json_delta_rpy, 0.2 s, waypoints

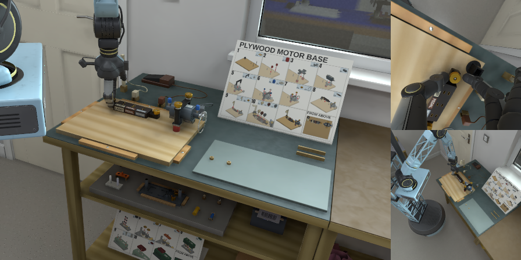R 382 496 42, 5 15 -99, 29 94 16, 29, tips 0 -27 176, 30 125 157, 0 25 178, -30 125 157. Base. Camera 206 -774 615, 33 81 -48, 94 -33 8

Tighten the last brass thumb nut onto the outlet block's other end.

{"arm": {"position": {"x": 0.3, "y": -0.4, "z": -0.2}, "grip": 0.13, "thumb": {"thumb_x": 0.0, "thumb_y": 3.2, "thumb_z": 0.0}, "index": {"index_x": 0.0, "index_y": 0.3, "index_z": -0.3}, "middle": {"middle_x": 0.0, "middle_y": -4.4, "middle_z": 0.0}, "ring": {"ring_x": 0.0, "ring_y": -0.4, "ring_z": 0.1}}}
